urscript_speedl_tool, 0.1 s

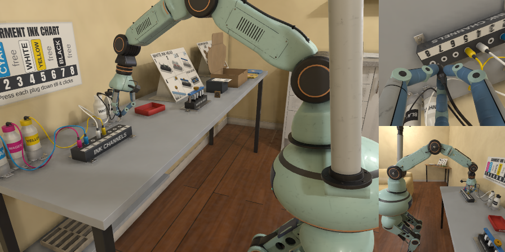R -279 322 1009, -21 98 -6, -94 -22 -27, 9, tips 0 -14 145, 9 6 145, -10 6 146. Base. Camera 431, -1 36 93, 100 2 0

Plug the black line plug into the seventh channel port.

speedl(in_tool([-0.003, 0.042, 0.077, -0.09, 0.01, -0.11]), a=5)
rq_move(227)
set_thumb([0.000, 0.000, 0.000])
set_index([0.000, 0.000, 0.000])
set_middle([0.000, 0.000, 0.000])
set_base([0.000, 0.000, 0.00])
